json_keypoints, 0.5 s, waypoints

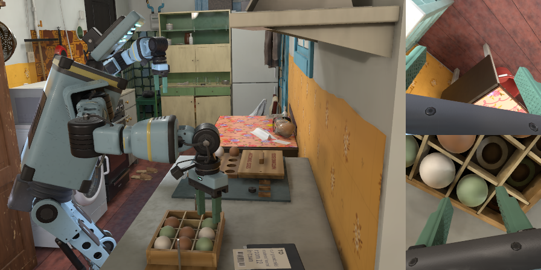R 242 -736 78, 0 0 -100, -21 98 0, 54. L 430 168 295, 0 0 -100, 0 100 0, 110. Base. Camera -148 -1580 540, 40 88 -25, 91 -42 -3
{"right": {"points": [242.3, -735.7, 198.1, 249.7, -771.9, 78.1, 233.9, -699.7, 78.1]}, "left": {"points": [430.2, 168.2, 414.9, 430.2, 233.2, 294.9, 430.1, 103.2, 294.9]}, "base": [0.0, 0.0, 0.000]}

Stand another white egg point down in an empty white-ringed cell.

{"right": {"points": [288.6, -652.8, 234.6, 296.2, -689.4, 114.8, 280.4, -617.2, 114.5]}, "left": {"points": [430.0, 168.3, 415.2, 430.0, 233.2, 295.2, 429.9, 103.2, 295.3]}}
